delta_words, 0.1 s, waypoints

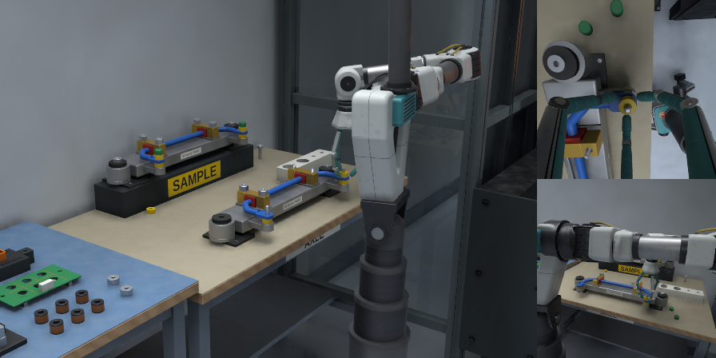R 239 734 2250, -1 100 -1, 36 -1 -93, 37, tips 0 -25 199, 22 12 200, -21 13 200. Base. Camera 1648, 0 32 95, 100 0 0

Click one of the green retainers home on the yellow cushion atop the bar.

R right 2 up 44 away 1 tipaway 1 tipright 1 open 1t500501500i500500500m500500500 B500500500
